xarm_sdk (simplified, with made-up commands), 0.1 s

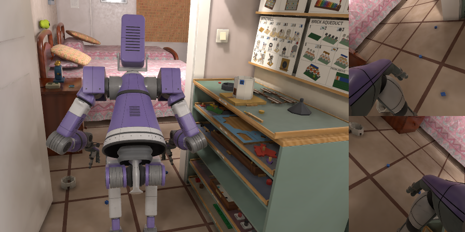R 348 -237 305, -17 -6 -98, 92 34 -18, 96, tips 15 -10 124, 23 105 125, 7 105 126, -10 40 66. L 348 234 306, -16 6 -98, -93 34 17, 96, tips 15 11 123, 23 -100 126, 6 -105 126, -10 -41 66. Base. Camera -1279 54 1235, 92 -18 -35, -17 -98 5
right.set_servo_cartesian([347.9, -237.0, 304.9, -169.6, 0.1, 110.2])
right.set_gripper_position(850)
right.move_thumb(14.6, -10.3, 123.6)
right.move_index(23.4, 104.5, 124.7)
right.move_middle(6.7, 104.9, 125.5)
right.move_ring(-9.8, 40.3, 66.3)
left.set_servo_cartesian([348.1, 233.9, 305.5, 170.0, 0.1, -110.0])
left.set_gripper_position(850)
left.move_thumb(14.6, 10.6, 123.5)
left.move_index(23.2, -100.1, 126.1)
left.move_middle(6.2, -104.6, 125.6)
left.move_ring(-10.0, -40.6, 66.0)
base.move(0.0, 0.0, 0.0)

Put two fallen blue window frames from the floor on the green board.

right.set_servo_cartesian([348.9, -237.0, 284.9, -169.6, 0.1, 110.1])
right.move_thumb(14.6, -9.9, 123.9)
right.move_middle(6.7, 104.5, 125.7)
left.set_servo_cartesian([348.1, 232.9, 285.5, 170.0, 0.1, -110.0])
left.move_thumb(14.6, 10.7, 123.8)
left.move_index(23.5, -103.9, 125.3)
left.move_middle(6.1, -104.1, 125.6)
left.move_ring(-10.0, -40.6, 65.6)
base.move(-0.2, 0.2, 0.0)
